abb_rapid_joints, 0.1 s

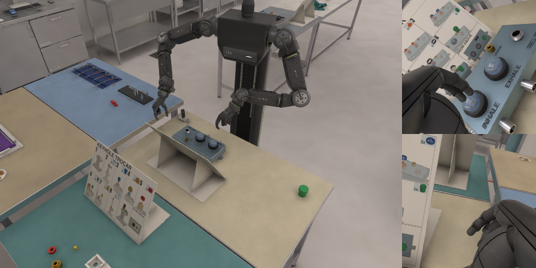R joints -2 70 -38 109 8 -30 106, 439 -332 160, 22 41 -88, 88 -47 0, 32, tips 13 8 104, 13 70 105, 5 37 62, -8 34 55, -18 33 50. L joints 18 33 -66 121 8 -66 38, 345 17 156, -1 0 -100, -81 59 0, 60, tips 12 -2 105, 20 -75 105, 5 -76 105, -8 -34 56, -18 -33 50. Torso joints 923. Base. Camera 1509 511 1154, -67 -37 -64, -47 88 -2
T_ROB_R: MoveAbsJ [-1.9,69.9,-38.0,109.3,7.6,-30.5,106.4], vmax, fine, tool0;
T_ROB_R: g_MoveTo 32.4;
T_ROB_R: Set_thumb [13.1,8.5,104.3];
T_ROB_R: Set_index [12.6,70.0,105.4];
T_ROB_R: Set_middle [5.4,36.8,62.0];
T_ROB_R: Set_ring [-8.1,34.2,55.2];
T_ROB_R: Set_little [-18.3,32.6,49.7];
T_ROB_L: MoveAbsJ [17.6,33.4,-66.2,121.0,7.8,-65.6,38.1], vmax, fine, tool0;
T_ROB_L: g_MoveTo 60.4;
T_ROB_L: Set_thumb [12.4,-2.5,105.0];
T_ROB_L: Set_index [20.2,-75.2,105.5];
T_ROB_L: Set_middle [5.0,-75.8,105.5];
T_ROB_L: Set_ring [-8.4,-33.6,55.6];
T_ROB_L: Set_little [-18.1,-32.8,50.1];
Set_torso [922.8];
Set_base [0.0,0.0,0.0];

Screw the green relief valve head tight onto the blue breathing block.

T_ROB_R: MoveAbsJ [-1.9,69.9,-38.0,109.2,7.7,-30.4,106.4], vmax, fine, tool0;
T_ROB_R: Set_thumb [13.1,8.1,104.4];
T_ROB_R: Set_index [12.6,70.6,105.4];
T_ROB_R: Set_middle [5.4,36.8,62.1];
T_ROB_R: Set_ring [-8.2,34.2,55.3];
T_ROB_R: Set_little [-18.1,32.9,49.2];
T_ROB_L: MoveAbsJ [14.2,41.4,-60.8,122.2,7.5,-61.9,42.7], vmax, fine, tool0;
T_ROB_L: g_MoveTo 54.3;
T_ROB_L: Set_thumb [12.4,-1.5,105.0];
T_ROB_L: Set_index [19.2,-75.2,105.4];
T_ROB_L: Set_middle [5.0,-74.8,105.5];
T_ROB_L: Set_ring [-8.4,-34.6,55.6];
T_ROB_L: Set_little [-17.1,-32.8,50.1];
Set_base [0.1,0.0,0.0];
